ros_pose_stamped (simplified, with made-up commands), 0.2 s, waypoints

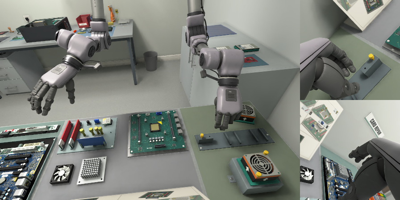R 608 -248 203, 37 -29 -88, 87 -21 43, 96, tips 15 -12 123, 26 105 124, 5 106 125, -16 106 122, -40 102 103. L 568 305 84, 2 1 -100, -99 10 -2, 20, tips 15 -29 124, 22 -64 125, 5 -64 125, -11 -40 66, -27 -38 59. Base. Camera 960 118 536, -75 -11 -65, -8 99 -7
right_pose: {position: {x: 0.6079, y: -0.2477, z: 0.2030}, orientation: {x: 0.777, y: 0.582, z: 0.062, w: 0.234}}
right_gripper: {position: 0.0960}
right_thumb: {thumb_x: 0.0150, thumb_y: -0.0120, thumb_z: 0.1231}
right_index: {index_x: 0.0259, index_y: 0.1054, index_z: 0.1244}
right_middle: {middle_x: 0.0050, middle_y: 0.1063, middle_z: 0.1253}
right_ring: {ring_x: -0.0161, ring_y: 0.1062, ring_z: 0.1217}
right_little: {little_x: -0.0397, little_y: 0.1020, little_z: 0.1032}
left_pose: {position: {x: 0.5681, y: 0.3054, z: 0.0840}, orientation: {x: -0.671, y: 0.741, z: -0.005, w: 0.010}}
left_gripper: {position: 0.0202}
left_thumb: {thumb_x: 0.0147, thumb_y: -0.0288, thumb_z: 0.1245}
left_index: {index_x: 0.0220, index_y: -0.0640, index_z: 0.1253}
left_middle: {middle_x: 0.0050, middle_y: -0.0641, middle_z: 0.1250}
left_ring: {ring_x: -0.0113, ring_y: -0.0400, ring_z: 0.0660}
left_little: {little_x: -0.0271, little_y: -0.0378, little_z: 0.0595}
base: {forward: 0.0000, left: 0.0000, turn_left: 0.000}

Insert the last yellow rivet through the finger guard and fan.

right_pose: {position: {x: 0.6078, y: -0.2477, z: 0.2028}, orientation: {x: 0.777, y: 0.582, z: 0.062, w: 0.233}}
left_pose: {position: {x: 0.5916, y: 0.2634, z: 0.0822}, orientation: {x: -0.646, y: 0.763, z: -0.001, w: 0.004}}
left_gripper: {position: 0.0209}
left_thumb: {thumb_x: 0.0146, thumb_y: -0.0288, thumb_z: 0.1244}
left_index: {index_x: 0.0217, index_y: -0.0639, index_z: 0.1255}
left_middle: {middle_x: 0.0050, middle_y: -0.0637, middle_z: 0.1258}
left_ring: {ring_x: -0.0115, ring_y: -0.0400, ring_z: 0.0661}
left_little: {little_x: -0.0271, little_y: -0.0379, little_z: 0.0594}
base: {forward: 0.0000, left: 0.0001, turn_left: 0.000}
